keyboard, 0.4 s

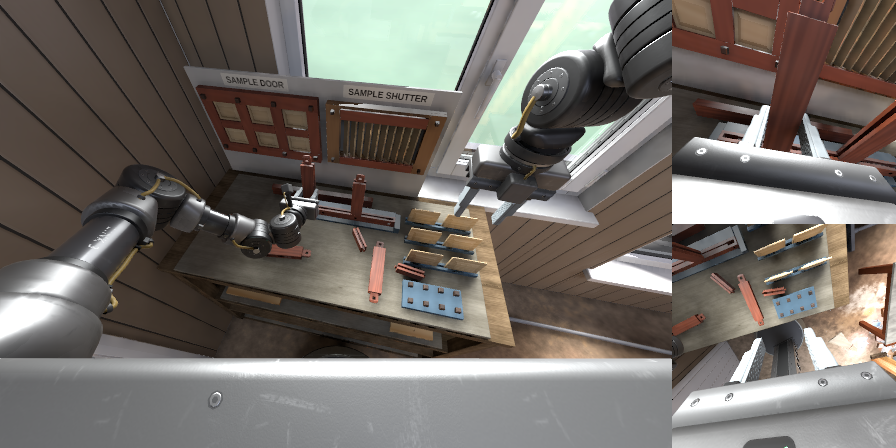R 260 320 254, 0 100 0, 96 0 -28, 56. L -91 552 528, 20 27 94, 98 -2 -21, 39. Base. Head 0 54. Camera 708, 0 81 58, 100 0 0

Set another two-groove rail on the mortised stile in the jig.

L> d36 f9 w9 i8 l1 x39
